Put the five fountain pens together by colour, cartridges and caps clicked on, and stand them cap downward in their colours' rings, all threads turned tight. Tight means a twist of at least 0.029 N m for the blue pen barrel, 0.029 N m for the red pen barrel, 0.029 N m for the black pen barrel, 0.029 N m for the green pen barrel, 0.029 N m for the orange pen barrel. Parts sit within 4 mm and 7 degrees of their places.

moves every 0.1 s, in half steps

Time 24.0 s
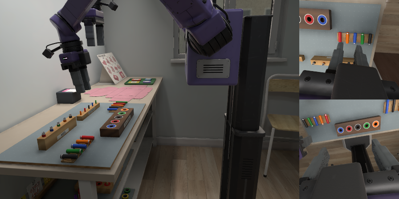C515 R446503475500600500514500599094e515440522 L442539431515599501471506404026e494452381

L489486495502500506500e483602416
L473478470500490514500e496598418
L462474450498484518500e508588428
L460472440496478519500e515574440
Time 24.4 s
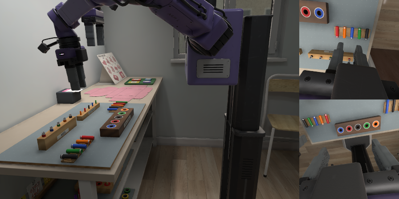C515 R446503475500600500514500599094e515440522 L438536426508600502475504403026e492468367

L465476439495480518500e517560453
L474480450495482515500e516542466
L485490469e512526478
hold
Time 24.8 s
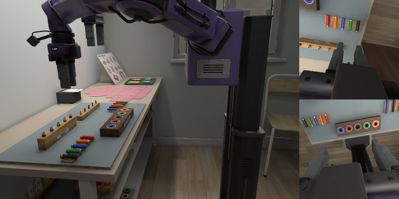C515 R446503475500600500514500599094e515440522 L434533418500600500485500401026e495476361

L498498497
hold
hold
hold
L507516514502500506500
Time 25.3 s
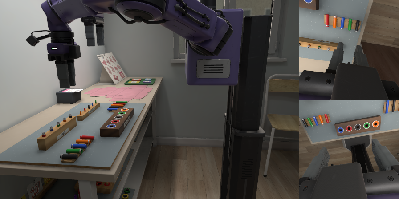C515 R446503475500600500514500599094e515440522 L434533418500600500485500401026e495477360

L513536530503500515500
L524562554503500527500
L527580566504500536500
L526598569506500542500
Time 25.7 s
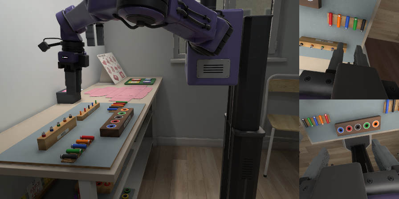C515 R446503475500600500514500599094e515440522 L437541425488599501485499401026e496479359

L522610559507500543500
L513620544508500545500e496552491
L505626530508500545500e494560492
L499630517508500545500e492564496
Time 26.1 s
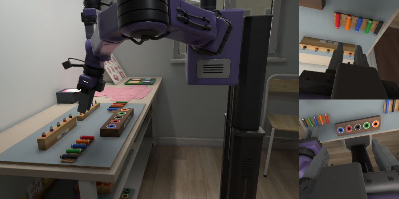C515 R446503475500600500514500599094e515440522 L439560433464593504485499401026e495487358

L497624509509500542500e491564501
L499606506508502533500e491556504
L499580503505502523500e490542507
L498548501e496526505
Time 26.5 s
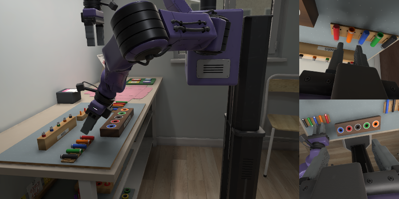C515 R446503475500600500514500599094e515440522 L439579435446584508485500401026e493496359

L500524500500500507500
L500506500
hold
L500498500500500500500
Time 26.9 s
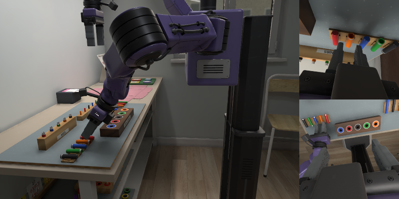C515 R446503475500600500514500599094e515440522 L439581434443582509485500401026e493498359

hold
hold
L496514498
L496526498
L496536498
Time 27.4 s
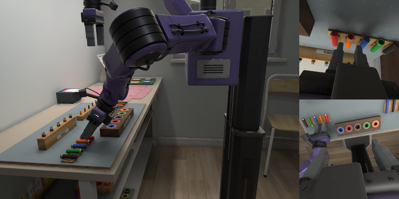C515 R446503475500600500514500599094e515440522 L438583434443582509485500401026e492498359

L499534498
L500524500
hold
hold
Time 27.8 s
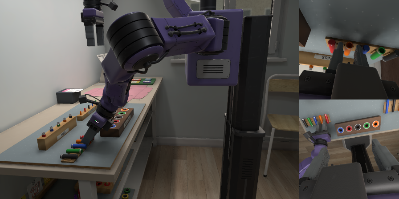C515 R446503475500600500514500599094e515440522 L438588434443582509485500401026e491500361

hold
L500500500500500500474
hold
hold
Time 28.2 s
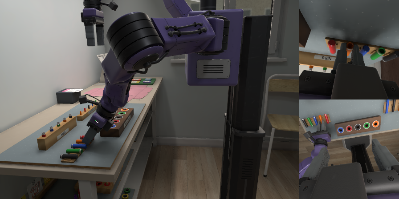C515 R446503475500600500514500599094e515440522 L438588434443582509485500401014e491500361

hold
L500496500
L500480500499496498500
L502462499499492496500
L506448501498482487500
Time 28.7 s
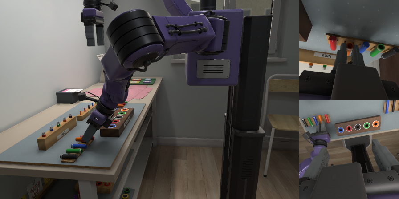C515 R446503475500600500514500599094e515440522 L438584434444583507487500401014e491499360

L510446501498474479500
L517452508498466472500e480470520
L522458515499462469500
L529466522501460468500
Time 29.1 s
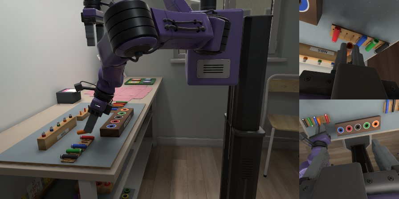C515 R446503475500600500514500599094e515440522 L441576435457590497506500400014e489494363

L533472528503460469500
L539478534506460470500
L543482539508460468500
L545486542509460470500
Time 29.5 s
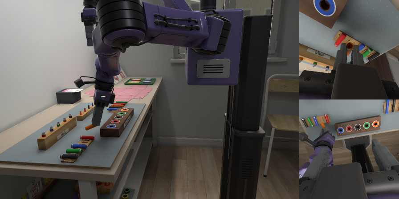C515 R446503475500600500514500599094e515440522 L447573441475597493529500404014e484489369

L547488546509460470500e477490534
L549492549512462471500
L551496552515462471500
L548496555516462473500
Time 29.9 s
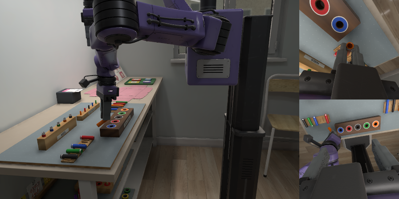C515 R446503475500600500514500599094e515440522 L455571449493600496550500413014e480488375

L545496557517460475500
L542494561520460475500
L541494562521460477500
L536494562523462477500e494516509
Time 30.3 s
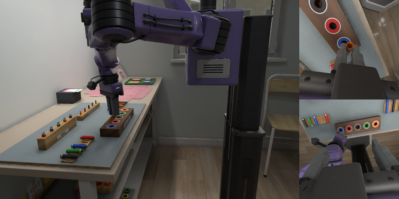C515 R446503475500600500514500599094e515440522 L462571459507600506569500427014e478487379

L532494563523462477500e494520506
L526494564524462479500e495524503
L524494568526460481500
L519494569525460483500
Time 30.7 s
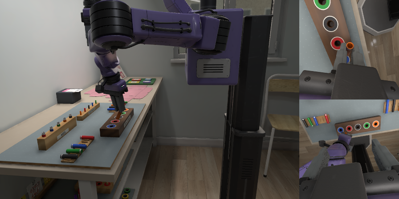C515 R446503475500600500514500599094e515440522 L467570470515596522583500444014e477490380

L517492570526460485500
L513492571529462486500
L509492571530462487500e498526501
L505492573531460489500
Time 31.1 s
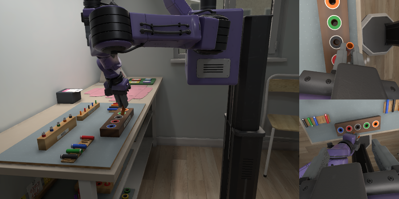C515 R446503475500600500514500599094e515440522 L469568482516590540593500464014e476493381

L501490574531460492500
L498490573532460493500
Re498500501 L496490574531460496500e494518513
L494492574531460496500
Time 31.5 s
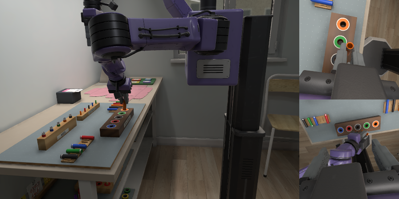C515 R446503475500600500514500599094e515440522 L469567494508581558599500487014e476496382

L492494572531460499500
L489496567532462501500e494532516
L491500563533462502500e499556513
L493504558534462504500e509592503
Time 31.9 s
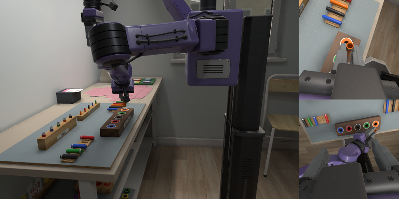C515 R446503475500600500514500599094e515440523 L467567505493570572600500509014e474501386

L491512549532462505500e520614501
L492522532525468505500e530618495
L492530517518474505500e532600493
L494526506511484505500
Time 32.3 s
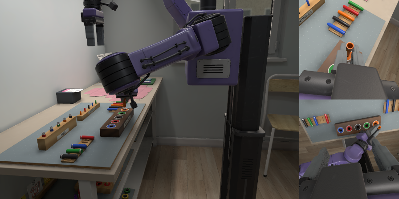C515 R446503475500600500514500599094e515440523 L466570511479559578596500526014e478519386

hold
L499506498
L499502498500500500500
hold
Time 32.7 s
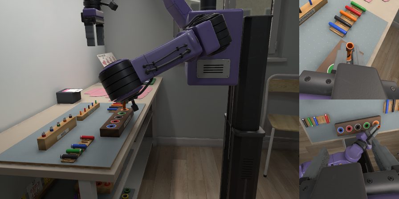C515 R446503475500600500514500599094e515440523 L466572511477557578596500529014e480523385

L500500500
hold
L503502501
L504506502
L504510502
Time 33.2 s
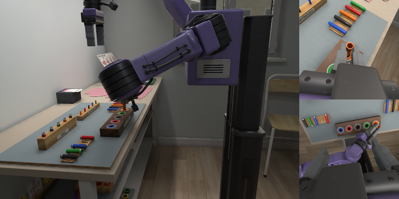C515 R446503475500600500514500599094e515440523 L466572511477557578596500528014e480523385

L504514502
L501514502
L500516500
L500514500
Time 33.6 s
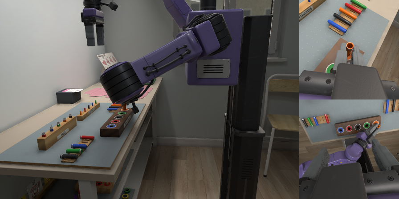C515 R446503475500600500514500599094e515440523 L466575511477558578596500528014e480525386

L502516499
L503514501
L500514500
L500514500
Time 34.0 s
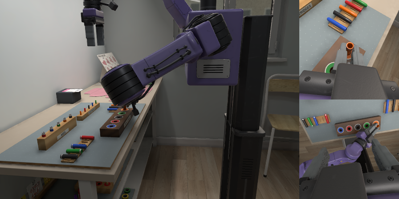C515 R446503475500600500514500599094e515440523 L466577511477557579596500528014e481526386

L500516500
L500516500
L500512500
L500508500
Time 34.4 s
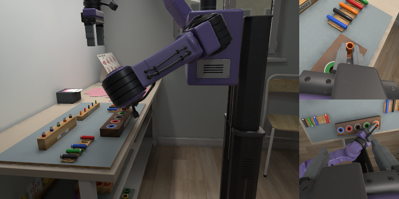C515 R446503475500600500514500599094e515440523 L466579511477557578596500528014e481527386

hold
hold
hold
L500500500500500500512
hold
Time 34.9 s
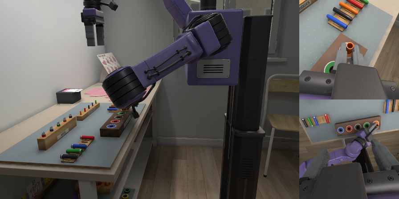C515 R446503475500600500514500599094e515440523 L466580511477557578596500528018e481528386

hold
hold
L500498500
L503484491
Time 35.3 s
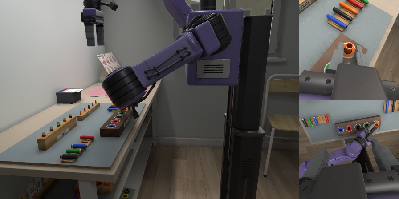C515 R446503475500600500514500599094e515440523 L466580511477557578596500528026e481528386

L507466481
L507454471493510497500
L505456468483522497500
L498468461475532495500
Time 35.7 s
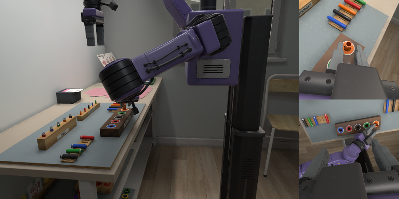C515 R446503475500600500514500599094e515440523 L467574507481560578597500524026e479520383

L495482453471536495500
Re499500498 L487492441469538497500e475348517
L483496434467538498500e490382514
L481498431467538500500
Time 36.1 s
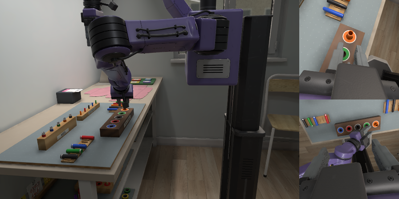C515 R446503476500600500514500599094e515440522 L466572498497573569600501503026e475496385

L483500430467538500500
L485500431468540502500
L484500429469540504500
L483502427468540507500
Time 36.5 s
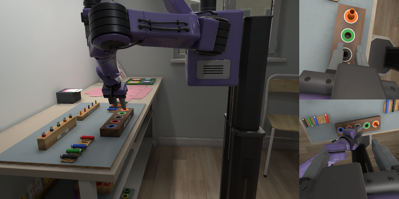C515 R446503475500600500514500599094e515441522 L463571487509584554598501482026e476491383

L479504425468540507500
L479504425468540509500
L476504424469540511500e502486499
L478504423470540513500e504484495
